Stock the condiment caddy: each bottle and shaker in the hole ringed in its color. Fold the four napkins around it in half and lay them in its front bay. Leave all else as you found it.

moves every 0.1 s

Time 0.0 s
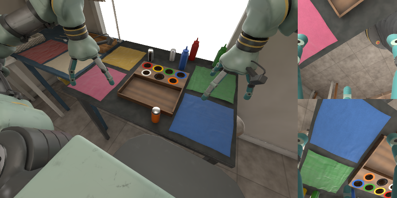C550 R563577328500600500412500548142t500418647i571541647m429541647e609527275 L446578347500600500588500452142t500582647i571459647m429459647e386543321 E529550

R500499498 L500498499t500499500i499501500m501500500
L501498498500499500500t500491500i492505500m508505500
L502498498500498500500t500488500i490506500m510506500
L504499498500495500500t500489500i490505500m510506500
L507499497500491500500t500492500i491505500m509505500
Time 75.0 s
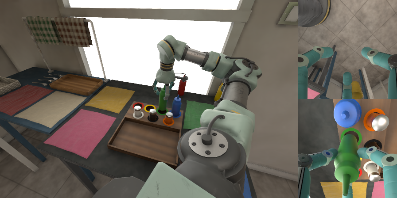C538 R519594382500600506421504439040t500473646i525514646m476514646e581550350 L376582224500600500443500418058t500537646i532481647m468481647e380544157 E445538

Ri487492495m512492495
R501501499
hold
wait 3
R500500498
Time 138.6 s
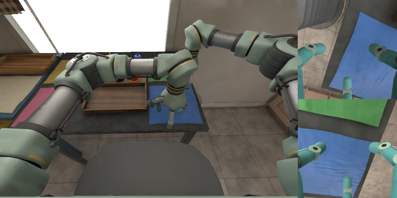C550 R545610376501600501596500471085t500450647i544526646m456525646e589544320 L522611321499600495420503560085t500551646i544475646m456475647e452560326 E500550

R487499505502481499500 L510499495499495500500
R487500505502481499500 L510499495499496500500
R487500505502481499500 L509499495499496500500
R487499505502480499500 L509500494499496500500
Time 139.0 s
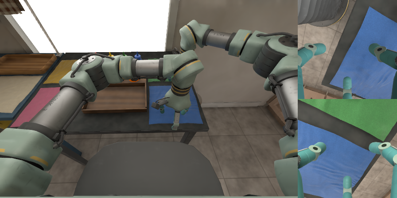C550 R541611378501600503600499491085t500450647i544526646m456525646e584544322 L525611320500600494417503556085t500551646i544475646m456475647e456560326 E500550

R487499505502480499500 L509501494499496500500
R487499505502481499500 L509502494499496500500
R487499505502481499500 L509504495499496500500
R488499505502481499500 L507507496499496500500
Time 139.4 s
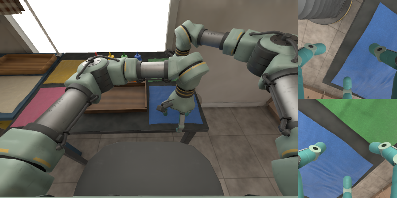C550 R536611381501600506598498519085t500450647i544526646m456525646e580543323 L529612318500600492414504551085t500551646i544475646m456475647e460562325 E500550

R488500504502480499500 L505509496
R487500504502480499500 L503510497
R487502504502481499500 L501510498500499500500
R490510504501485500500 L500509499
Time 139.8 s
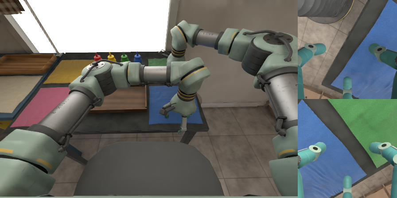C550 R532612383501600508591496542085t500450647i544526646m456525646e577543324 L531616317500600492413504549085t500551646i544475646m456475647e461565325 E500550

R493518502501490500500 L499507499
R497519501500495500500 L499505499
R498514499 L499503499
R499507499 L499501499
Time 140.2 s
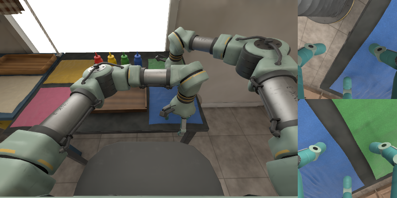C550 R530618384500600508586496551085t500450647i544526646m456525646e575547325 L531619317500600491413504549085t500551646i544475646m456475647e461567324 E500550

hold
hold
hold
L499499499
R499502499 L499503500
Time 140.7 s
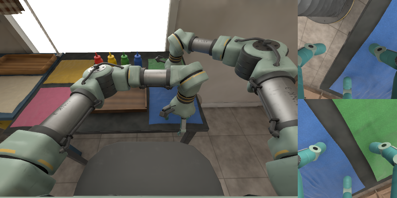C550 R530619384500600508586496551085t500450647i544526646m456525646e575548325 L531619317500600491413504549085t500551646i544475646m456475647e461567324 E500550

R499507499 L499507500
R499510499 L499510501
R499510499 L499510501
R499507499 L500507500
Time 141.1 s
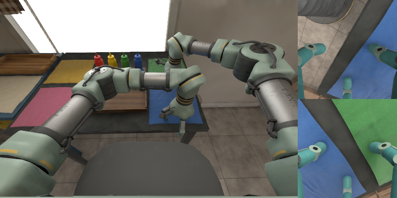C550 R530623384500600509586496551085t500450647i544526646m456525646e574550325 L531623318500600491413504549085t500551646i544475646m456475647e461569324 E500550

R499505498 L500504499
R499503498 L500502498
R499503499 L499502498
hold
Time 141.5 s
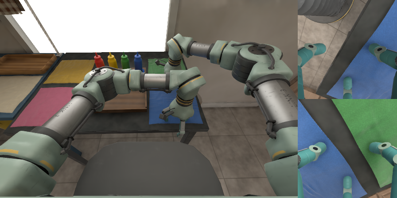C550 R530624384500600509586496551085t500450647i544526646m456526646e574551326 L531624318500600492413504549085t500551646i544475646m456476646e461570324 E500550

R500502499t500499500m500500501 L499502499
hold
Lm499498501
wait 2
R500502498t500505500i496497500m504497500 Lt500495500i496503500m504502500
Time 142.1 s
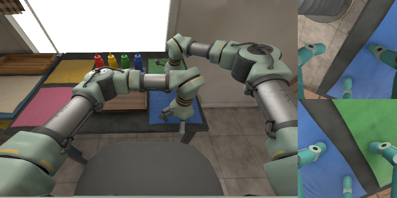C550 R530624384500600508586495551085t500450647i544526646m456526646e574551326 L531624318501600492413504549085t500550646i544475646m457475646e461570324 E500550

L499502500499500500500
R500502497i496497500 Lt500495500i496503500m505502500
R500502497t500505500i496498500m504497500 L499501500t500495500i496502500
Rt500505500i496498500 L499502501t500495500i496502500
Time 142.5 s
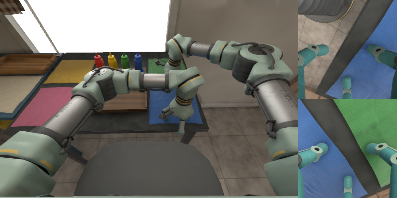C550 R530624384500600508586496551078t500453647i539522647m458527646e574551326 L531624319501600492413504548078t500548646i539478646m459475646e461570324 E500550

R500502497t500505500i496498500m500498501 Lt500495500i496502500m500501500
R500503496t500505500i496498500 L499502501t500495500i496502500
Rt500505499i496498500 L499501501t500495500i496502500
R500502496t500505500i496498500 L500501502i496502500
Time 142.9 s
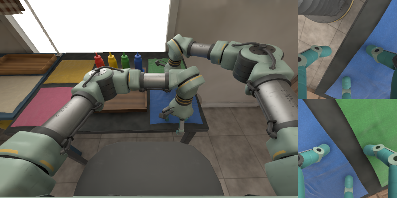C550 R530624383500600509586495551072t500457647i535520647m459527646e575551326 L531624319500600492413504548073t500545646i534480647m459474646e461570324 E500550

R500503496t500505500i496497500m498497500 L500502502t500495500i496502500
R500503496500500500500t500505500i496497500 L500502502t500495500i496502500
R500503496t500505500i496497500 L500502502t500495500i496502500
R501503496t500505500i496498500 L500502502t500495500i496502500
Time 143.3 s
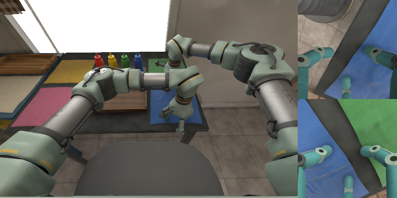C550 R530624383500600509586495551065t500461647i530517647m459527646e575551326 L531624320500600492413504548067t500542647i530483646m460474646e461570324 E500550

R501503496t500505500i496498500 L500502502t500495500i496502500
R501503496t500505500i496498500 L501501502t500495500i496503500
R502503496t500506500i496498500 L501502503t500495500i496503500
R502503496t500506500i496498500 Lt500495500i496502500
